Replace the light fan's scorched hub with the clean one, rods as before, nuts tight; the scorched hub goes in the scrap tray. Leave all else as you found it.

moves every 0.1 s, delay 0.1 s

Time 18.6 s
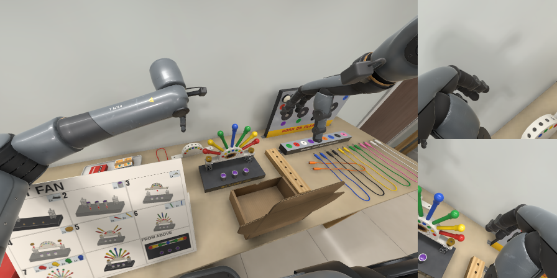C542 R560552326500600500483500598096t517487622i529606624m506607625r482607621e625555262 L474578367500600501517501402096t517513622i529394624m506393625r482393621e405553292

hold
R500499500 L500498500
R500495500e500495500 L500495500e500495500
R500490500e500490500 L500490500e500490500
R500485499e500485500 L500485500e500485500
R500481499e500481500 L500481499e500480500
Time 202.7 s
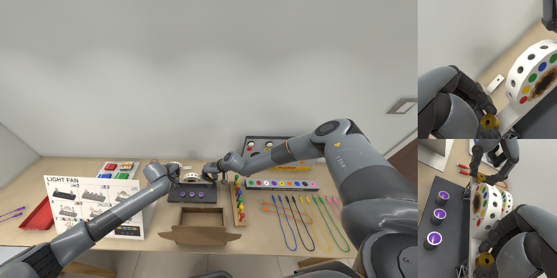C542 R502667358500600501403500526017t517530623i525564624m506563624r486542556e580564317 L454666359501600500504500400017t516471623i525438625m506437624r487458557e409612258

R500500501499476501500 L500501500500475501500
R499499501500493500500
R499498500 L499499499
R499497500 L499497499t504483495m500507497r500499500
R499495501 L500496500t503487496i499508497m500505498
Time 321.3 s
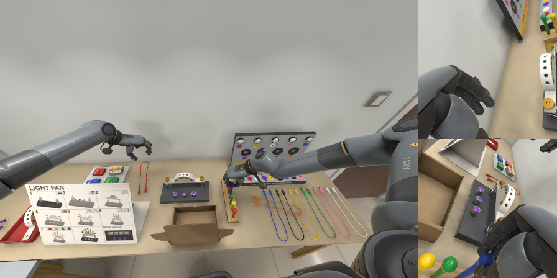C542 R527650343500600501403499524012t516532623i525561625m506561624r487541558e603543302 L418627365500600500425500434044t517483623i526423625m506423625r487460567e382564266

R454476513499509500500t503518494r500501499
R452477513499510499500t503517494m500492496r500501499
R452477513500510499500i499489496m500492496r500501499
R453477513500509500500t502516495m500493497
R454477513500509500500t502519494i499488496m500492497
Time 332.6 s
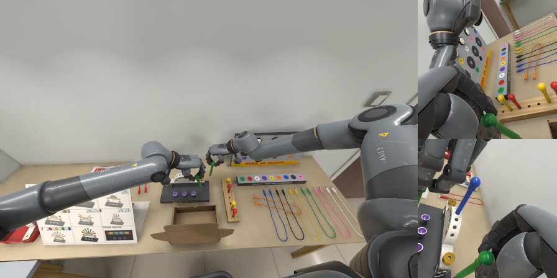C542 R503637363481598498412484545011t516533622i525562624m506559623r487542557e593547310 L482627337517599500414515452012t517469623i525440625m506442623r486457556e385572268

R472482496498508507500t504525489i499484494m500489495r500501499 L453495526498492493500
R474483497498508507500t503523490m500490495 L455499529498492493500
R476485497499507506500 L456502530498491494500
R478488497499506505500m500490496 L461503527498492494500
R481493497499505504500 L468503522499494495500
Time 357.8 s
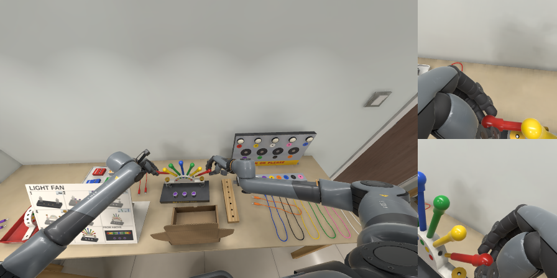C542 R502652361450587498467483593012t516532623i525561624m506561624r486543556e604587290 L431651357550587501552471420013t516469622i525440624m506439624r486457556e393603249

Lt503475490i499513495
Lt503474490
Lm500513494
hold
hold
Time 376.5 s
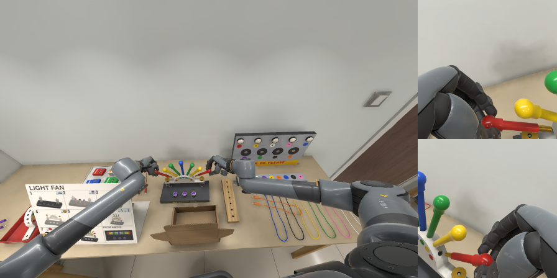C542 R502652361450587498467483593012t517532623i525561624m506560624r486543556e604587290 L432651357523597508531501405014t517469623i525439624m506439624r486457556e391601247

hold
hold
hold
hold
hold
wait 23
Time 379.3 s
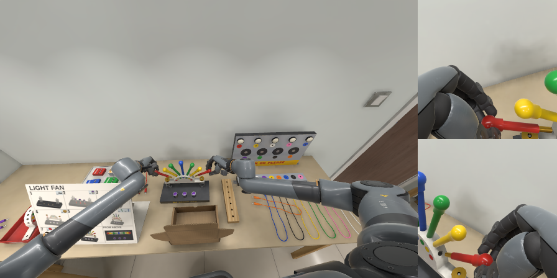C542 R502652361450587498467483593012t517532623i525561624m506560624r486543556e604587290 L432651357523597508531501405014t517469623i525439624m506439624r486457556e391601247

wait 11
Lt500488496i500504499
hold
hold
hold
hold
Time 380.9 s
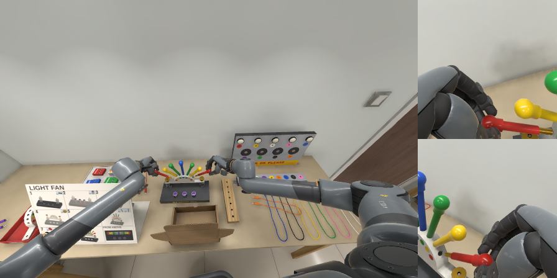C542 R502652361450587498467483593012t517532623i525561624m506560624r486543556e604587290 L432651357523597508531501405014t516469622i525439624m506439624r486457556e391601247

hold
hold
hold
hold
hold
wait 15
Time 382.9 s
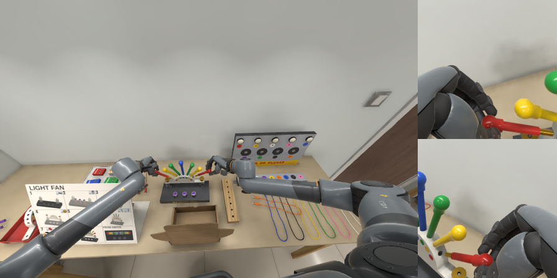C542 R502652361450587498467483593012t517532623i525561624m506560624r486543556e604587290 L432651357523597508531501405014t516469622i525439624m506439624r486457556e391601247

hold
hold
hold
hold
hold
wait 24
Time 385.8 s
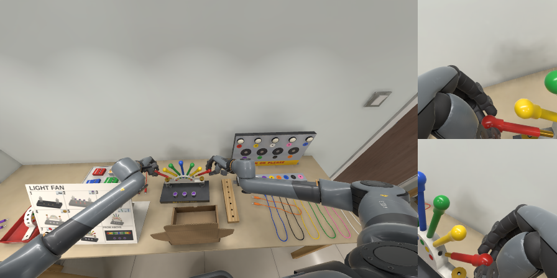C542 R502652361450587498467483593012t517532623i525561624m506560624r486543556e604587290 L432651357523597508531501405014t516469622i525439624m506439624r486457556e391601247

hold
hold
hold
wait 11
Rt502526490i499484493
hold
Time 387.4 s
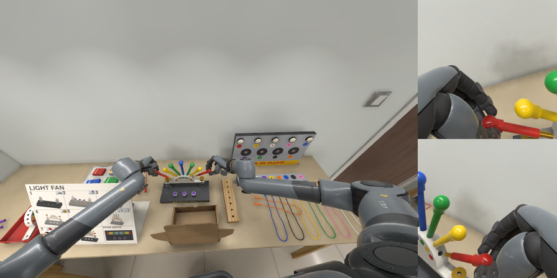C542 R502652361450587498467483593012t517532623i525561624m506560624r486543556e604587290 L432651357523597508531501405014t516469622i525439624m506439624r486457556e391601247

hold
hold
Ri499485494
hold
Rt504527490
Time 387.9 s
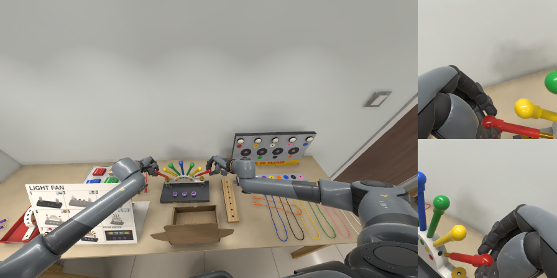C542 R502652361450587498467483593012t515532623i525560624m506560624r486543556e604587290 L432651357523597508531501405014t516469622i525439624m506439624r486457556e391601247

hold
hold
Lt500488497i500505499m500508496
hold
hold
hold
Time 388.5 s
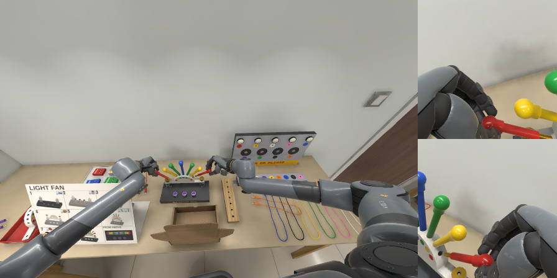C542 R502652361450587498467483593012t515531623i525560624m506560624r486543556e604587290 L432651357523597508531501405014t516470623i525439625m506440624r486457556e391601247

hold
hold
hold
Rt505526489
hold
hold
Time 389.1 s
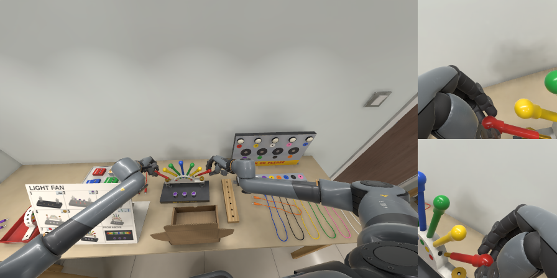C542 R502652361450587498467483593012t516531623i525560624m506560624r486543556e604587290 L432651357523597508531501405014t516470623i525439625m506440624r486457556e391601247

Rt505528489m500486494
Rt505530487i499483493m500485493
Rt505531487 Lt502487496i500504498m500507497
hold
Rm500486493
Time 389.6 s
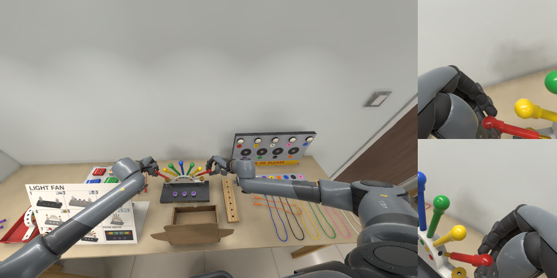C542 R502652361450587498467483593012t516531623i525560624m506560624r486543556e604587290 L432651357523597508531501405014t516470623i525439624m506440624r486457556e391601247

Rt505530488i499484493
hold
Rt505529489i499485494m500487494
hold
hold
Rt504527489
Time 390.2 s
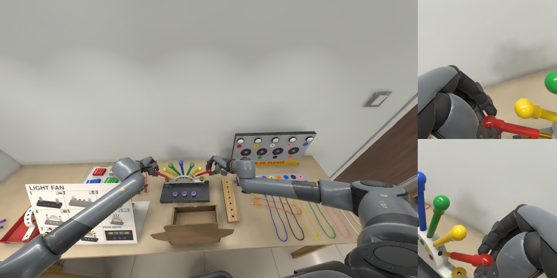C542 R502652361450587498467483593012t516531623i525560624m506560624r486543556e604587290 L432651357523597508531501405014t517470623i525439624m506440624r486457556e391601247

Rt504526490
Ri499486494m500488494
hold
hold
hold
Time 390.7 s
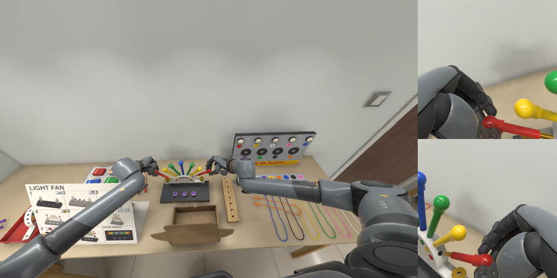C542 R502652361450587498467483593012t516531623i525561624m506560624r486543556e604587290 L432651357523597508531501405014t517469623i525439624m506440624r486457556e391601247

hold
R497500498 L501500499501498499500
R494500496t504527489i499485494 L502500499502497498500
R493501497 L502501499502496498500
R495503499 L501501499502496499500
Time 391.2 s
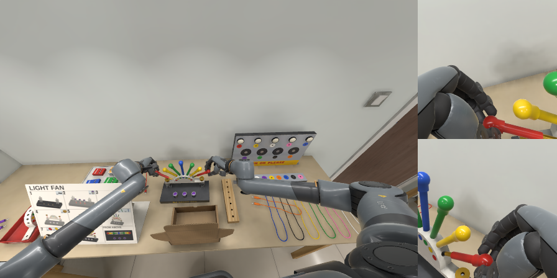C542 R500652360450587498467483593012t516531623i525561624m506560624r486543556e603589290 L432651357525596511534502406013t517469623i525439624m506440623r486457556e392603246

R496504501 L502501499502496498500
R496503501 L502501500503496498500
R496503501 L502501500503496498500
R496502500 L502501499502497498500
R497501499 L502500499501498499500
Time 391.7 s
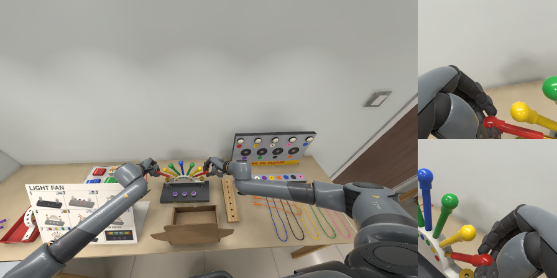C542 R498654360450587498467483593012t516531623i525561624m506560624r486543556e602590290 L433652357527595517541505409013t517469623i525439624m506441623r486457556e394606243

hold
L500500500
hold
Lt500488496i500506499m500505498
hold
hold
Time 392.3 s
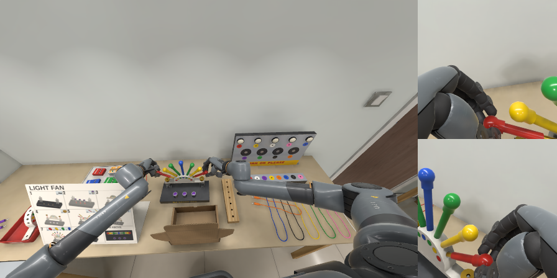C542 R497654360450587498467483593012t516531623i525561624m506560624r486543556e601591290 L434652357527595518542505409013t517469623i525439624m506441623r486457556e395606243

hold
hold
hold
hold
hold
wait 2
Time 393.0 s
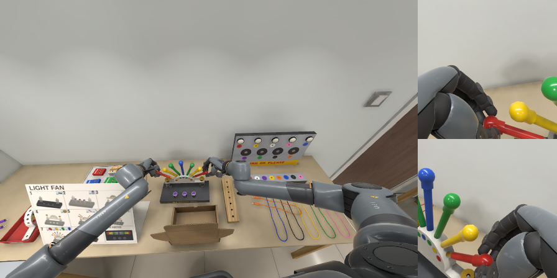C542 R498654360450587498467483593012t516531623i525561624m506560624r486543556e601591290 L434652357527595518542505409013t516469622i525439625m506441623r486457556e395606243

hold
hold
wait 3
Rt505528489m500487494
hold
hold
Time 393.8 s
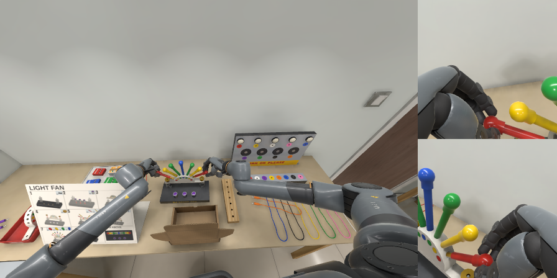C542 R498654360450587498467483593012t517531623i525561624m506560624r486543556e601591290 L434652357527595518542505409013t516469622i525439625m506441623r486457556e395606243

R498501500 L500499499501499501500
R494502500 L501499499502497503500
R492504499 L501499499503496504500
R491504499 L501499498504495505500i500506498m500504499
R494503500 L501499498505494506500
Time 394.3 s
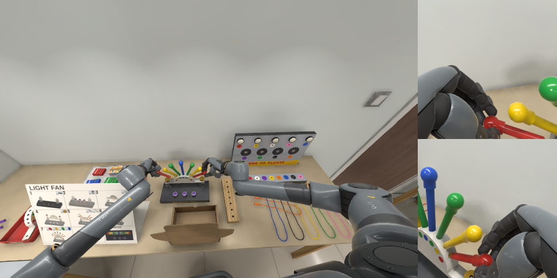C542 R495656360450587498467483593012t517531623i525561624m506560624r486543556e599593291 L433651357522595522546510412013t516469622i525439625m506441623r486457556e397609241

L502499498505494507500
L501499498505494507500
L500500498504494506500
L500500499503495505500
L501500500503497504500
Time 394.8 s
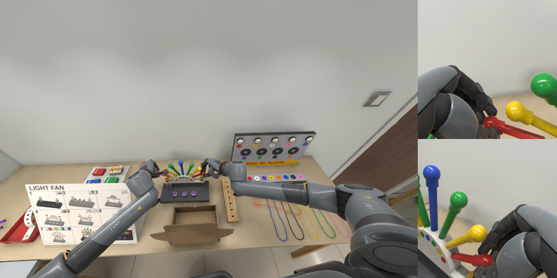C542 R494656360450587498467483593012t517531623i525561624m506560624r486543556e598593291 L433651356508594532553523419013t516469622i525439625m506440624r486457556e401613240

L501500500502498502500
hold
hold
L499500500
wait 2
L499500500
hold
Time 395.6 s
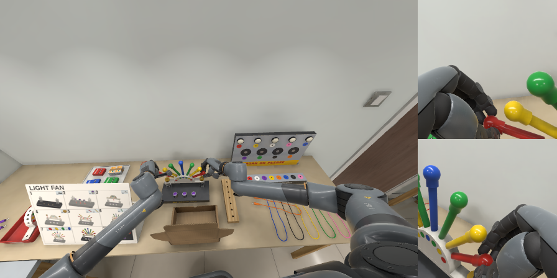C542 R494656360450587498467483593012t517531623i525561624m506560624r486543556e598593291 L434651356505594534555526420013t516469622i525439625m506440624r486457556e402614240

Lt502488497i500507498
hold
hold
hold
L500501501500500501500
L501502501500500503500
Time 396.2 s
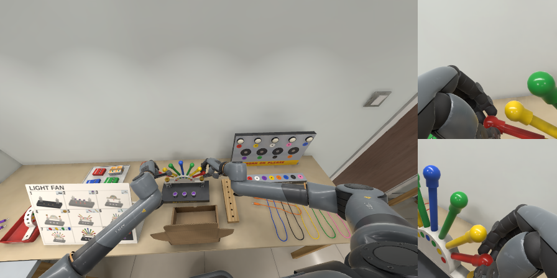C542 R494656360450587498467483593012t517531623i525561624m506560624r486543556e598593291 L433651356504594534555527420013t516469623i525438625m506440624r486457556e402614240

L502502501
L502502500
L503502500e499498502
L503502500e499499502
L503502500
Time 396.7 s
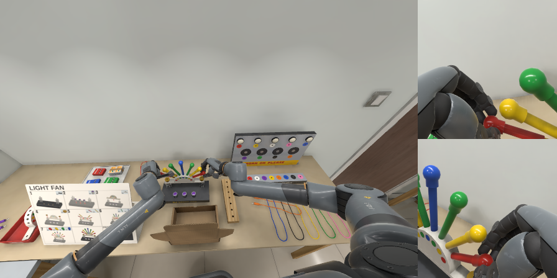C542 R494656360450587498467483593012t517531623i525561624m506560624r486543556e598594291 L435652357502594534554528420013t516469623i525438625m506440624r486457556e403614242

L504503500
hold
hold
hold
L502501500
